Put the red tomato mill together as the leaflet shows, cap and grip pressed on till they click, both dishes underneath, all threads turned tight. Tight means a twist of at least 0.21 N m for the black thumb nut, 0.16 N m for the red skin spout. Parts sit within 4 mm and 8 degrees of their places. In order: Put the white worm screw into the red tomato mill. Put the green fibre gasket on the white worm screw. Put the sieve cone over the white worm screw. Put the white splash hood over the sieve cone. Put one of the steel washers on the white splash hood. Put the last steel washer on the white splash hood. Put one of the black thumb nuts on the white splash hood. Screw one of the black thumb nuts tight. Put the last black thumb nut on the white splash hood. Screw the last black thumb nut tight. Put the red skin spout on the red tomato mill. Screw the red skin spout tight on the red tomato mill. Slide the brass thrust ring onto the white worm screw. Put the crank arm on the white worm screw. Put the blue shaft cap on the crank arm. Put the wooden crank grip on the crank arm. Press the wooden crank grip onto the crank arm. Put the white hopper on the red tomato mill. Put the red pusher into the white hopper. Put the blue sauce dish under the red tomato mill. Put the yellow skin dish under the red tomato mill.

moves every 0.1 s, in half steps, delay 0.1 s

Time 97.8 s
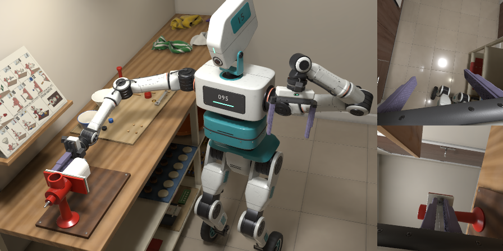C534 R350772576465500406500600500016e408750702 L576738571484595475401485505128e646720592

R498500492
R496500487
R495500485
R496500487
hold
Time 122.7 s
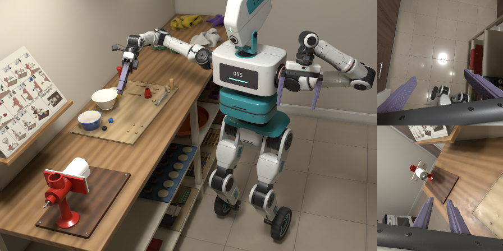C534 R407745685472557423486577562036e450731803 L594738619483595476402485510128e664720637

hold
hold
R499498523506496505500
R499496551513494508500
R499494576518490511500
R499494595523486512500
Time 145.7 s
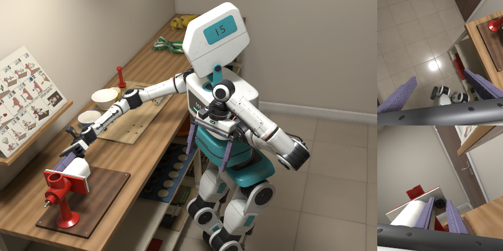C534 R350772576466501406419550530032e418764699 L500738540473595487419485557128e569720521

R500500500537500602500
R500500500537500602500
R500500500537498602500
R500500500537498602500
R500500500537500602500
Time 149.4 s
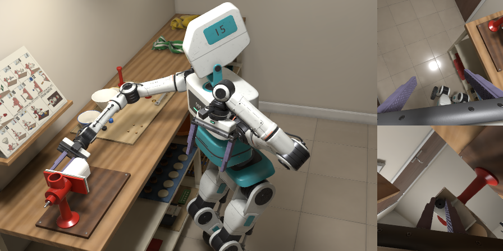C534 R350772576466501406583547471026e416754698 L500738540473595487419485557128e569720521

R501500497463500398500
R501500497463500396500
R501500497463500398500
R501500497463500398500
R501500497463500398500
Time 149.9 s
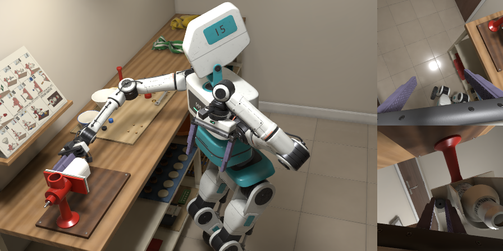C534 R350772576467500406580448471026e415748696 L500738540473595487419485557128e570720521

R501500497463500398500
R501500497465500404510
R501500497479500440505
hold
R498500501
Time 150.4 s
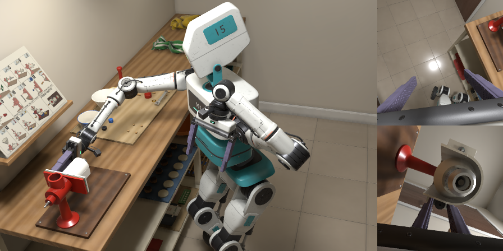C534 R350772575467500406521402493036e415745695 L500738540473595487419485557128e570720521

hold
R499500503500500500500
R500500500502500508500
R500500500516500543500
R500500500530500581500e501500504
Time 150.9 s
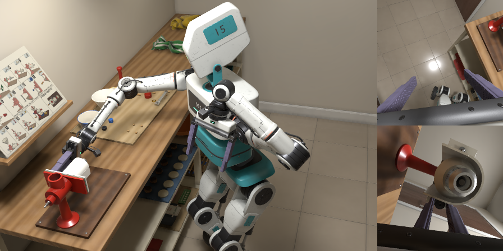C534 R350772575467500406527404490031e415746695 L500738540473595487419485557128e570720521

R498500501536500600500
R500498500537498604500
R501502502538500601500
R498500501538500601500
R500500500537500602500
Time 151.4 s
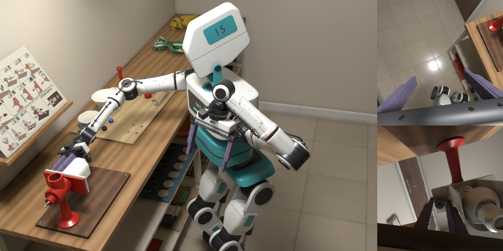C534 R350772575467501406590472468031e415748696 L500738540473595487419485557128e570720521

R502500499537500602500
R500502500537500602500
R498500501537498602500
R498500501538500601500
R500498500537500604500
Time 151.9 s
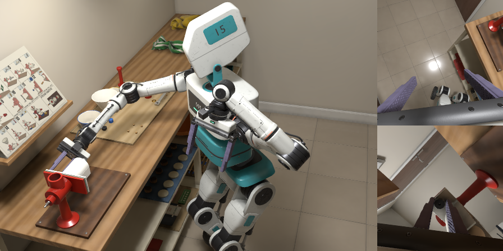C534 R350772575467501406569568476031e416754698 L500738540473595487419485557128e570720521

R502500499537498602500
R500500500537500602500
R500500500537500602500
R500500500537500602500e502514499
R500498500537498602500
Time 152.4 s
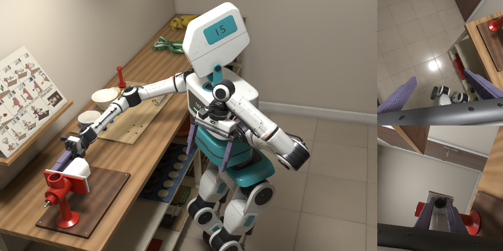C534 R350772575466501406480598509031e417760699 L500738540473595487419485557128e570720521

R500500500537498602500
R500500500537500602500
R500500500537500602500
R500500500537500602500
R500502500537500602500
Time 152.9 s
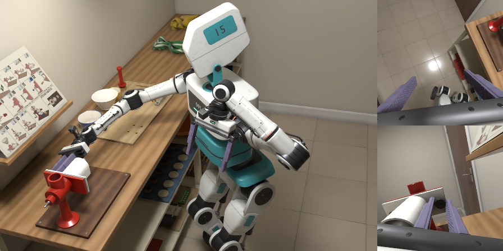C534 R350772575466501406411531533031e418765699 L500738540473595487419485557128e569720521

R500500500537498602500
R500500500537498602500
R502500499537500602500
R500500500537500602500
R500500500538500601500
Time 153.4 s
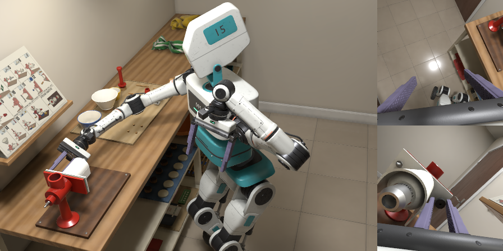C534 R350772575466500406430434526031e420771697 L500738540473595487419485557128e569720521

R500500500536500593500
R502498499521500558500
R500500500
hold
R500500500499500498469
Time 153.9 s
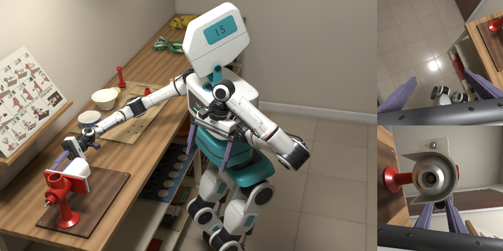C534 R350772575466500406476403509031e422774696 L500738540473595487419485557128e569720521

hold
R500500500500500500500
hold
hold
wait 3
R500500500484500457500
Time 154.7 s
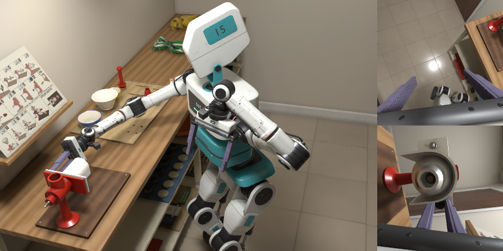C534 R350772575466500406476403509026e421774696 L500738540473595487419485557128e569720521

R500500500468500414500
R500500500463500398500
R500500500463500398500
R500502500463500398500e492476507
R500502500463500398500
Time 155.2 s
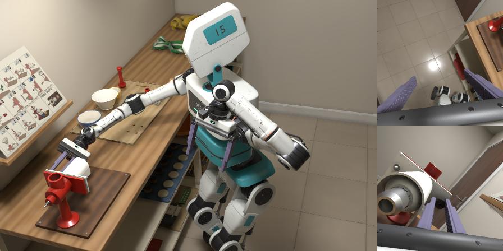C534 R350772575466500406415457530025e420770697 L500738540473595487419485557128e569720521

R500502500463502398500
R500502500463502398500
R499502498463502398500
R501502497463502398500
R502502499463502398500
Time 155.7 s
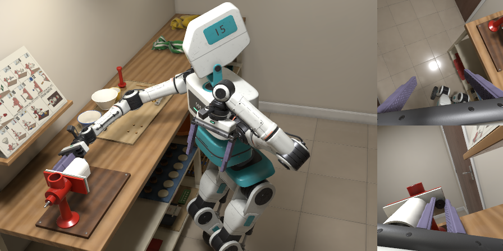C534 R350772575466500406422555528025e418765698 L500738540473595487419485557128e569720521

R502502499463502398500
R501502497463500398500
R501502497465500398500
R501502497465500398500
R503502497465500398500e496470499
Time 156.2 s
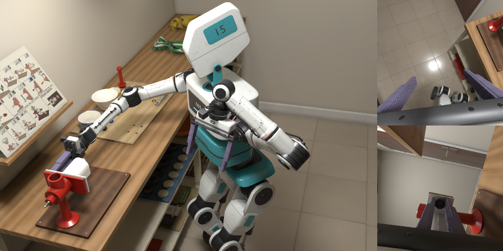C534 R350772575466500406505600499025e417760698 L500738540473595487419485557128e569720521

R503500497465500398500
R503500497465500398500
R503500497463500398500
R503500497463500398500
R503500497463500398500
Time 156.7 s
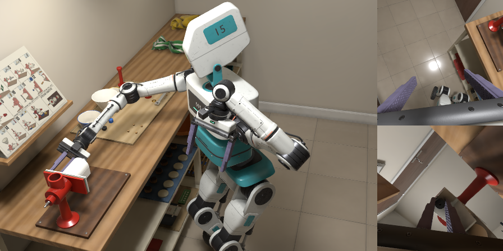C534 R350772575466501406584546470025e416754698 L500738540473595487419485557128e570720521

R501500497463500398500e496470489
R501500497463500398500
R501500497463500398500
R501500497463500398500
R501500497463500398500
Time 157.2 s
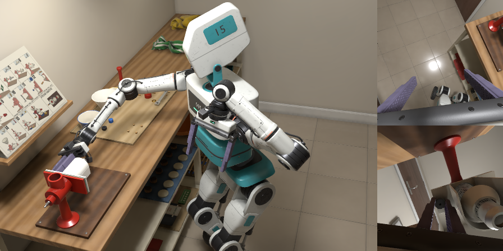C534 R350772575467500406580447471025e415748696 L500738540473596487419485557128e570720521

R501500497463500398500
R501500497466500406510
R501500497479500442506
R501500497493500479500
hold
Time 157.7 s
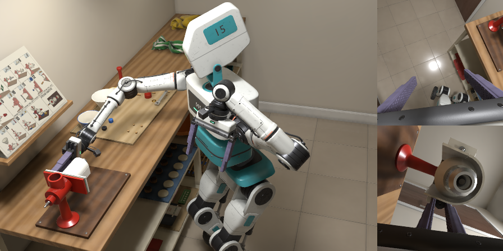C534 R350772575467500406521403493025e415745694 L500738540473595487419485557128e569720521

hold
hold
hold
hold
R499500503502500508500
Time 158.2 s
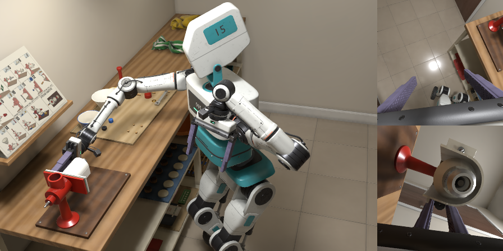C534 R350772575467500406521402493031e415745694 L500738540473595487419485557128e570720521

R498500501516500543500
R498500501530500581500e501502504
R498500501536500600500
R500500500537500604500
R501502502537500602500
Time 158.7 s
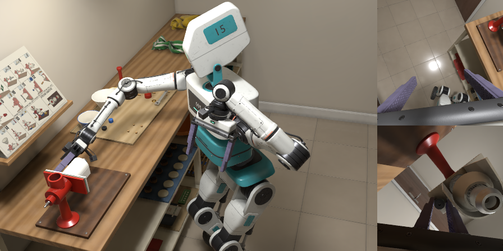C534 R350772575467500406572436474031e415746695 L500738540473595487419485557128e570720521

R501500502538500601500
R500498500538500601500
R500500500537498602500
R500502500537498602500e501516504
R498500501537500602500
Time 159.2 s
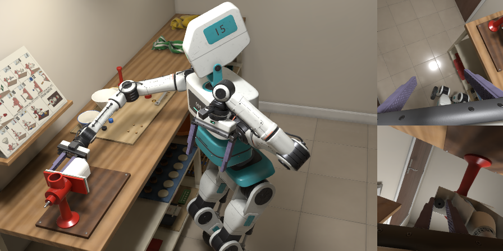C534 R350772575467501406589533469031e416751697 L500738540473596487419485557128e570720521

R500498500537500604500
R500500500537500604500
R500500500537500602500
R500500500537500602500
R500500500537498602500
